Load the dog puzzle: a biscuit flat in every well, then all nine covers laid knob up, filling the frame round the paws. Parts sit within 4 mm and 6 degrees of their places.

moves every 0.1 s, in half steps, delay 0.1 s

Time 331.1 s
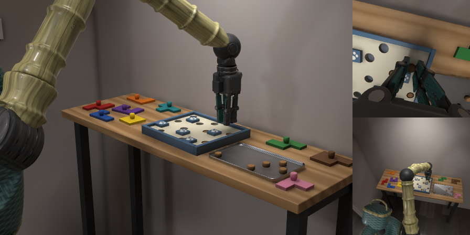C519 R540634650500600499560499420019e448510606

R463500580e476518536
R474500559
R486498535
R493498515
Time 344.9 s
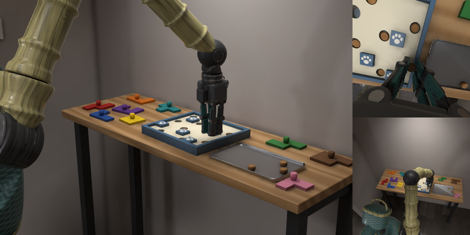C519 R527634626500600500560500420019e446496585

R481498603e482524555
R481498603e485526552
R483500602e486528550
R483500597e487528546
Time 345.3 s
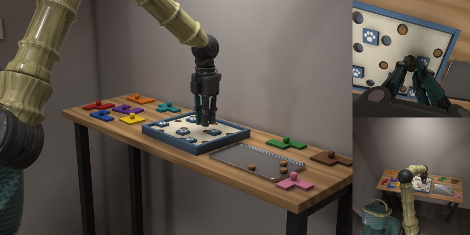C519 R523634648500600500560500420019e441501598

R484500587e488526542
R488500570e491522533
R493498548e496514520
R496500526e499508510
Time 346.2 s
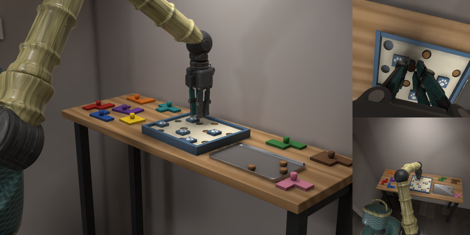C519 R519634668500600500560500420019e438509609

R500528500
R500526500
R500514500
hold
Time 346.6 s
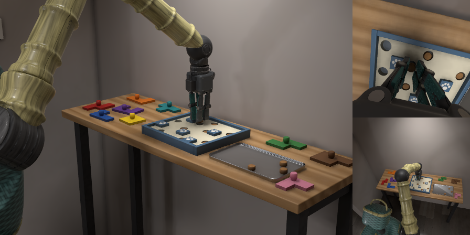C519 R520639668499600500560500420019e440510610

R500502500501500498513
hold
hold
hold
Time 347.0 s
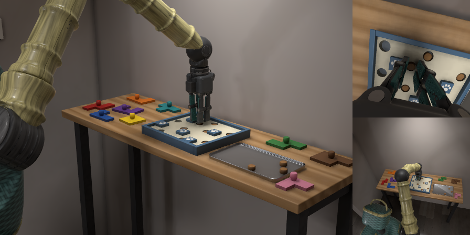C519 R520639668500600500560500420031e440510611

hold
R498492499
R501482496
R509478484
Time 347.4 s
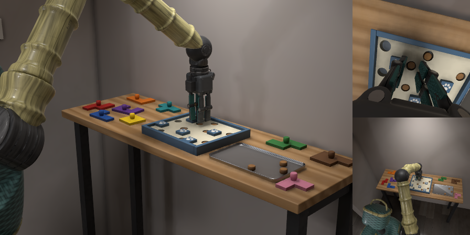C519 R520638668500600500560500420032e439510610

R521482467
R538490443
R550496424
R557500416499498502500
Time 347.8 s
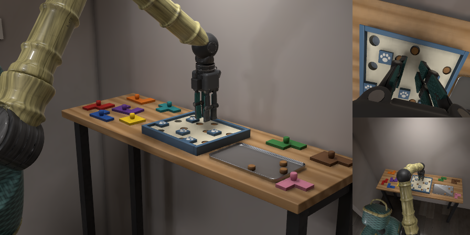C519 R526635658500600501560500420032e442507605

R560500412
R559500410498498499500
R560498408
R559498410500498500500e542494457
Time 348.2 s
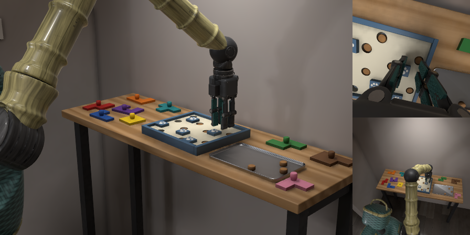C519 R539635639500600500561500421032e452504595

R561500411500498500500e542496455
R559502410
R559500410498498499500
R560498408
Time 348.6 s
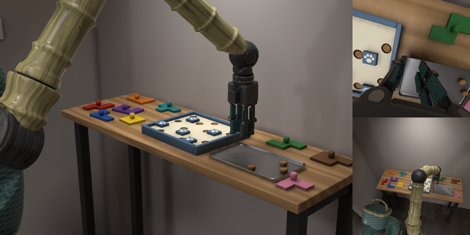C519 R552635619500600501562501422032e462503584

R559500410
R558500412500498500500
R558498412
R555500417499498497500
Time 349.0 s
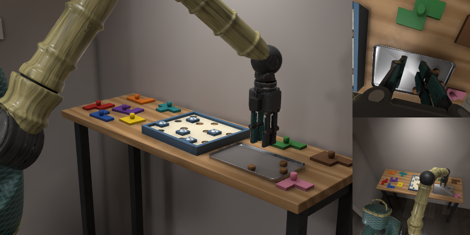C519 R565635600499600501563501423032e472504572

R550500426
R535498451e520508477
R521498469e512506489
R508498488e505502497
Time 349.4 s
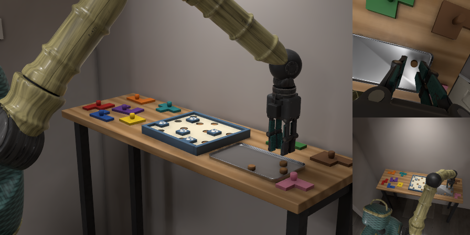C519 R574635586500600500564500423032e479506562

R501498496e502500501
R498498499500500500500e499500502
hold
hold
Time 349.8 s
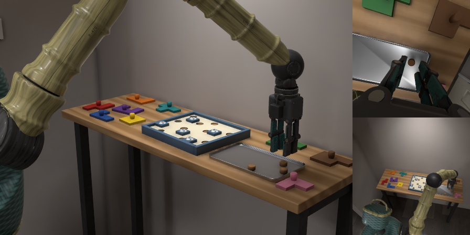C519 R575635584500600500564500423032e480506562

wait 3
R499498502
hold
R497498501
hold
hold
R500528500
R502552501
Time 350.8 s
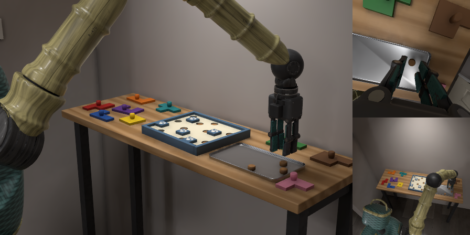C519 R575635585500600500564500423032e479506562

R502548501
R500524500
R497506501
hold
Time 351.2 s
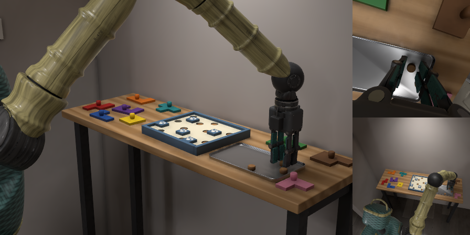C519 R575644584500600500564500423032e483510563

hold
R500500500500500500484
hold
hold
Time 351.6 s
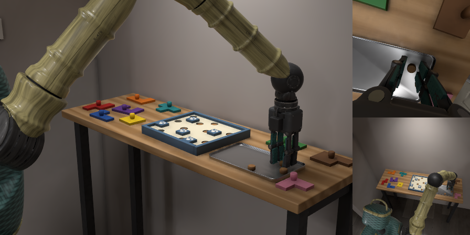C519 R575644585500600500564500423032e484510563

hold
R498498499500500500495
R498490499
R497478501
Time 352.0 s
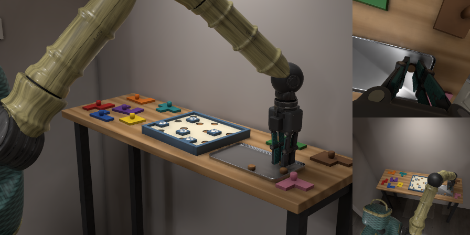C519 R575644585500600500564500423019e484510563

R492462506
R484454511
R464462526
R441478544
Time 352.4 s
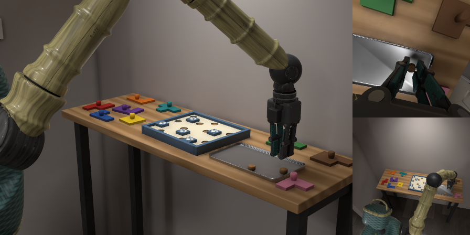C519 R573637586500600500564500423019e479506563

R424490557
R411496566
R409498567
R409500567e438480543
